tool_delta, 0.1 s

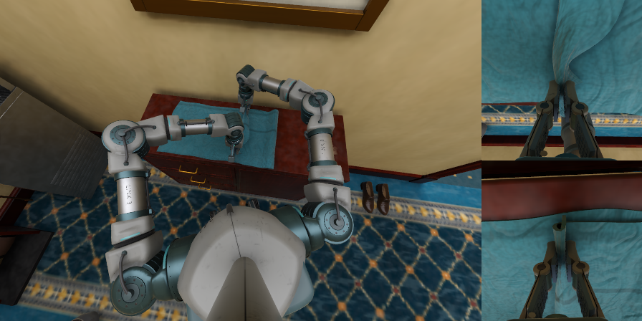R 26 706 570, 1 100 0, 99 -1 -15, 8. L -25 698 329, 1 100 0, 99 -1 -15, 4. Base. Head -16 68. Camera 1581, 0 93 37, 100 0 0

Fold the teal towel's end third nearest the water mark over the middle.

R500497501500500500499 L498496500500500500496 B500500500
